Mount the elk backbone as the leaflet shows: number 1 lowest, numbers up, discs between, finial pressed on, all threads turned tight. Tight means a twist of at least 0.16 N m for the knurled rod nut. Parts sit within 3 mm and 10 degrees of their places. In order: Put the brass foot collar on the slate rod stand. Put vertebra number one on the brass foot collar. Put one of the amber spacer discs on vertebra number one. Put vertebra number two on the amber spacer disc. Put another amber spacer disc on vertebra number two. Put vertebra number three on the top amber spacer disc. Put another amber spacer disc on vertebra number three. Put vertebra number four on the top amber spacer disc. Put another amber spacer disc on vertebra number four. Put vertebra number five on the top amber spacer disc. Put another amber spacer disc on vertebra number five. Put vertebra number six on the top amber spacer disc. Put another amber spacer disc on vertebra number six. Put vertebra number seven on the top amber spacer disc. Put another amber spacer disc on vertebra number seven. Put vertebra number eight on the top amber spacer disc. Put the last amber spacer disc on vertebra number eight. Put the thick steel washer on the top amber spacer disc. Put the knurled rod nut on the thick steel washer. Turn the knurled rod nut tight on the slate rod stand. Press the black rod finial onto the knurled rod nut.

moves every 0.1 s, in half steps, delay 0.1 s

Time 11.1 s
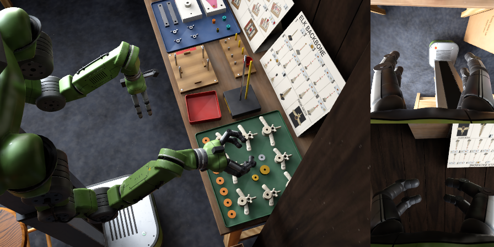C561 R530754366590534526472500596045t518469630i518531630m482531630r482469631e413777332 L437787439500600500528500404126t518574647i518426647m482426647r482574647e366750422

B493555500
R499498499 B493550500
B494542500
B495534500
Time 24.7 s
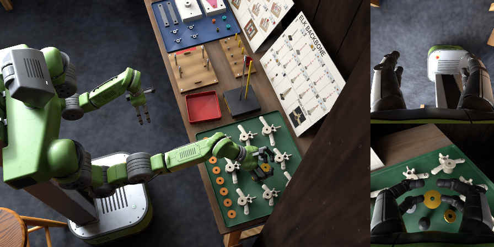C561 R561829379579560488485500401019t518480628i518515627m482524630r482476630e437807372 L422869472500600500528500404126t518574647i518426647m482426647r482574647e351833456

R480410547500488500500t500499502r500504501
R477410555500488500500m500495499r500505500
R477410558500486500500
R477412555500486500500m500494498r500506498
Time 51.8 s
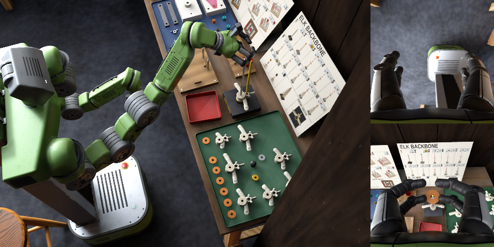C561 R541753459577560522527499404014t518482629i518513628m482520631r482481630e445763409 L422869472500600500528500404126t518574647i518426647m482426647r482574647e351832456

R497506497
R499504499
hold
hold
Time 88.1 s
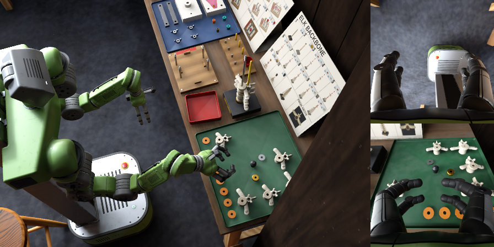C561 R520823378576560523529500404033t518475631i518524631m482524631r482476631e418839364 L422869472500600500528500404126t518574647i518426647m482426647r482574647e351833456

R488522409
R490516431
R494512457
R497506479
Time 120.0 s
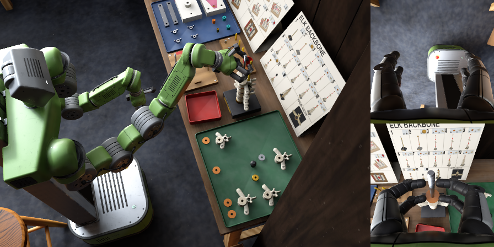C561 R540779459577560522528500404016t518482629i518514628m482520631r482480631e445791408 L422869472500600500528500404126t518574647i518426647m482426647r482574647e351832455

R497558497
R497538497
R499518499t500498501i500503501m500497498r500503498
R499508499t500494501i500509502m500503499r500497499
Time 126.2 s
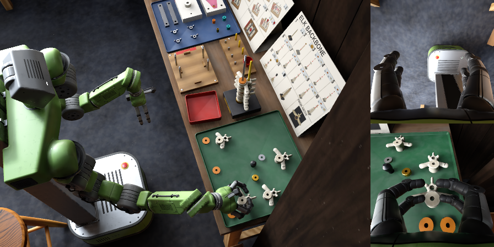C561 R536831349577560522528500404017t518480629i518514628m482522630r482478630e425836352 L422869472500600500528500404126t518574647i518426647m482426647r482574647e351833456

R499416525
R500414548
R500420569
R501422579
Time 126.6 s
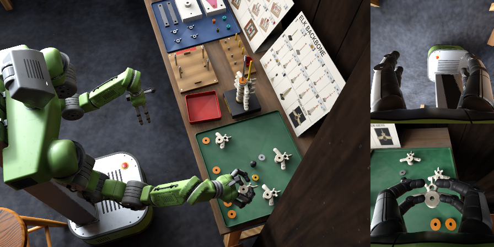C561 R537814356577560522528500404017t518480629i518513628m482522630r482478630e431828353 L422869472500600500528500404126t518574647i518426647m482426647r482574647e351832456

R503422581
R501422579
R500424578
R501424579
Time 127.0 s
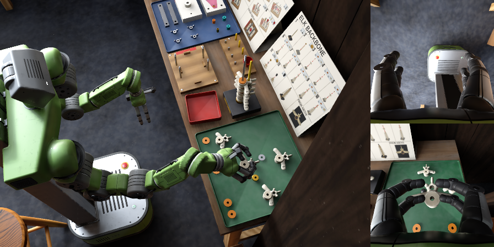C561 R538796376577560522528500404017t518480629i518513628m482522630r482478630e438815362 L422869472500600500528500404126t518574647i518426647m482426647r482574647e351832456

R501422579
R501422579e529442544
R501424579e530444548
R501424579
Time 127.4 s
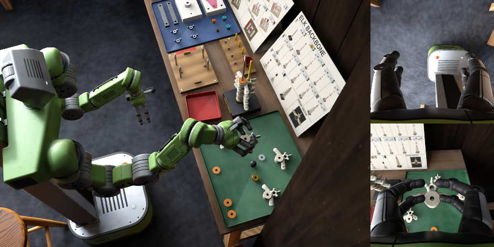C561 R538781391577560522528500404017t518480629i518513628m482522630r482478630e443805369 L422869472500600500528500404126t518574647i518426647m482426647r482574647e351832456

R500424578
R500424578
R500422578
R500422578
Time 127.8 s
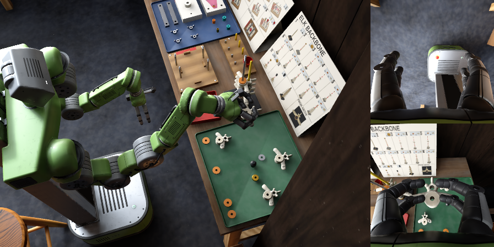C561 R539763411576561522528500404017t518480629i518513628m482522630r482478630e448786383 L422869472500600500528500404126t518574647i518426647m482426647r482574647e351832456

R501424579
R501428582
R502436587
R503452594
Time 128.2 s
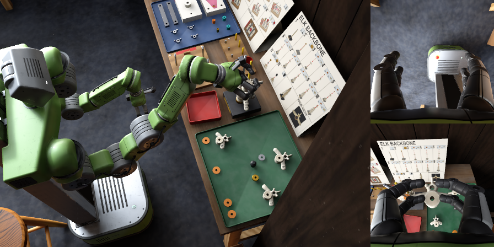C561 R540749427576561522528500404017t518480629i518513628m482522630r482478630e448772391 L422869472500600500528500404126t518574647i518426647m482426647r482574647e351832456

R503468599
R501484603
R502496601
R503508581
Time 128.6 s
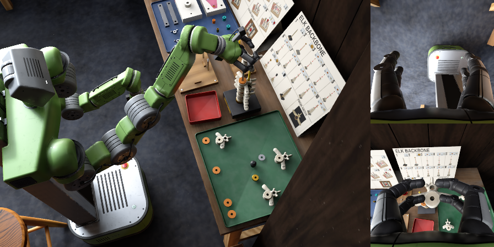C561 R541743452576561522527500404017t518480629i518513628m482522630r482478630e446755405 L422869472500600500528500404126t518574647i518426647m482426647r482574647e351832456

R503516554
R503526527
R501530507
R500518500
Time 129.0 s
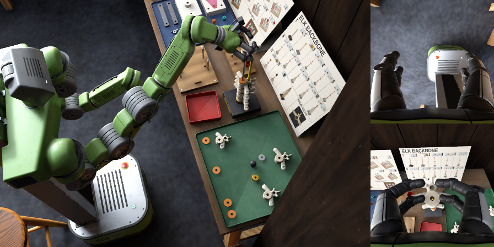C561 R542748460577561522528500404017t518480629i518513628m482522630r482478630e445755408 L422869472500600500528500404126t518574647i518426647m482426647r482574647e351832456

hold
R497500497
hold
hold
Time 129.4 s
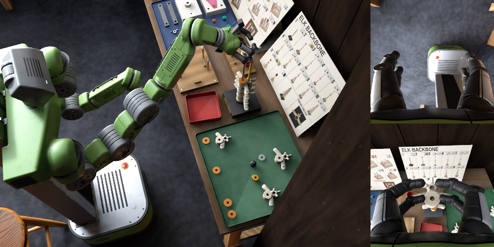C561 R542749460577560522528500404017t518480629i518513628m482522630r482478630e445758408 L422869472500600500528500404126t518574647i518426647m482426647r482574647e351832456

hold
hold
R499496496
R497496494
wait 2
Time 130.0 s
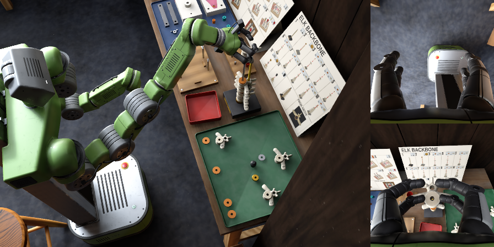C561 R542749459577560522528500404017t518480629i518513628m482522630r482478630e445758408 L422869472500600500528500404126t518574647i518426647m482426647r482574647e351832456

hold
R499504499e505510503
R500510497500498500500
R500514497
R497512497
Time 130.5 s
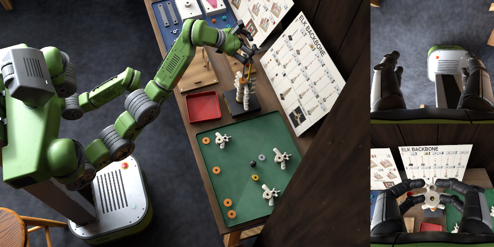C561 R542751459577560523529500404017t518480629i518513628m482522630r482478630e446761408 L422869472500600500528500404126t518574647i518426647m482426647r482574647e351832456

R497506497
hold
hold
R497516497
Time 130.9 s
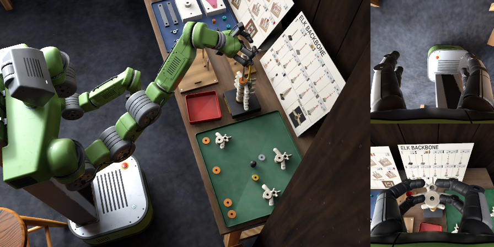C561 R542752459577560523529500404017t518480629i518513628m482522630r482478630e446762408 L422869472500600500528500404126t518574647i518426647m482426647r482574647e351832456

R497540497
R499564499
R499580499
R499590499
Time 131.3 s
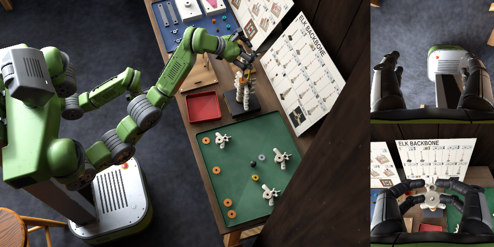C561 R542763459577560523529500404017t518480629i518513628m482522630r482478630e446776408 L422869472500600500528500404126t518574647i518426647m482426647r482574647e351832456

R497590497
R497584497
R499572499
R499552499
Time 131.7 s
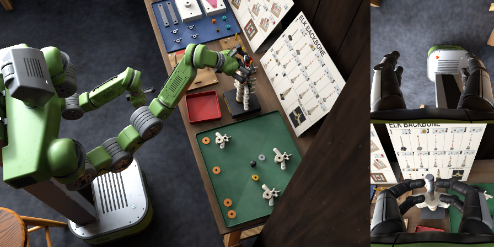C561 R542782459577560523529500404017t518480629i518513628m482522630r482478630e444791407 L422869472500600500528500404126t518574647i518426647m482426647r482574647e351832456

R499532499
R499516499t500498500i500504501m500496498r500504498
R499506499t500494501i500511502m500503499r500498499
Rt500491502i500515503m500507500r500493500
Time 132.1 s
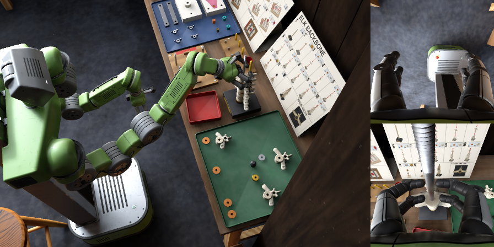C561 R542788459577560523529500404017t518480629i518514628m482522630r482478630e444795407 L422869472500600500528500404126t518574647i518426647m482426647r482574647e351832456

R497500497i500513502m500508500r500493500
Rt500495501r500494501
hold
R499498499m500501500r500499500
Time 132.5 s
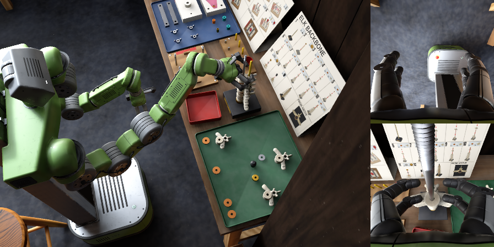C561 R542789459577560523529500404041t518471631i518528630m482529630r482471630e444795407 L422869472500600500528500404126t518574647i518426647m482426647r482574647e351832456

hold
R495498497
R479494492
R461492487t500504499i500497500m500498500r500503500
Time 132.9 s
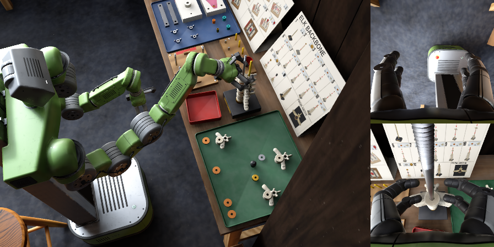C561 R541789459576560523529500404043t518470631i518529630m482530630r482470630e444795407 L422869472500600500528500404126t518574647i518426647m482426647r482574647e351832456

R446490473t500505499i500495500m500495500r500505500e481532493
R443496460500502500500t500505500
R458512435499504501500t500501500i500499500m500499500r500501500
R478524415500506503500t500502499i500496498m500496498r500504498
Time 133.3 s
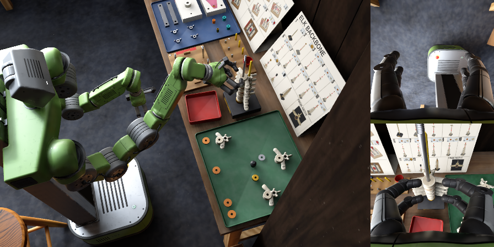C561 R530789450577560522528500404034t518475631i518525630m482526630r482475630e438805402 L422869472500600500528500404126t518574647i518426647m482426647r482574647e351832456

R490534405500508503500t500498500i500499500m500500501r500500501
R493536402499508501500t500500499i500496499m500496499r500504499
R493536402500508500500t500500501i500501501m500500501r500500501
R491536403500508500500
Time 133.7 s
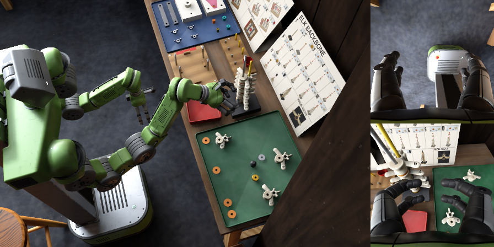C561 R528796430578560519523500403032t518475630i518522630m482523630r482477630e434816391 L422869472500600500528500404126t518574647i518426647m482426647r482574647e351832456

R491536403499508501500
R493536402499508501500
R493536402499508501500
R493536402499508501500
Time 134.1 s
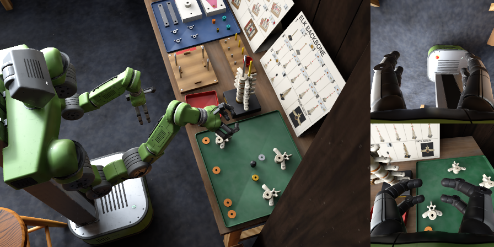C561 R526803411579560515518500402032t518475631i518524630m482524630r482476630e431822383 L422869472500600500528500404126t518574647i518426647m482426647r482574647e351832456

R493534405500508500500e483536457 Le500498500
R491536406500508500500e481536458
R491536406499508501500e478532458
R491536406499508501500
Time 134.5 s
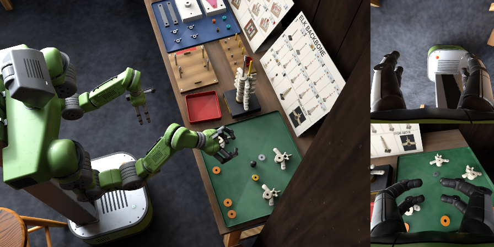C561 R524812390579560510513500401032t518475631i518524630m482524630r482476630e426831373 L422869472500600500528500404126t518574647i518426647m482426647r482574647e351832456

R493536405500506500500
R493536405500506500500
R490536405499508501500
R490534407499508501500
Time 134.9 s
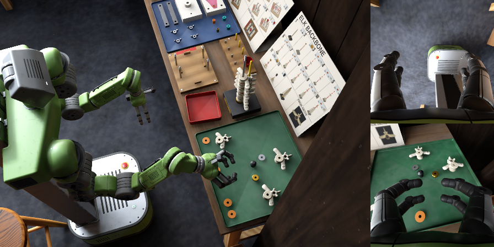C561 R523821366580560506507500400032t518475631i518524630m482524630r482476630e419838362 L422869472500600500528500404126t518574647i518426647m482426647r482574647e351832456

R492532413500508500500
R493528420500506500500
R493522439500504500500
R494514460500504500500
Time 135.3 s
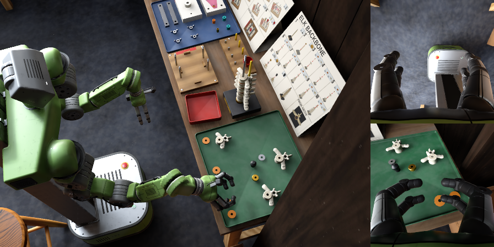C561 R521827351580560503504500400032t518475631i518524630m482524630r482476630e415840358 L422869472500600500528500404126t518574647i518426647m482426647r482574647e351832456

R497506481
hold
hold
hold
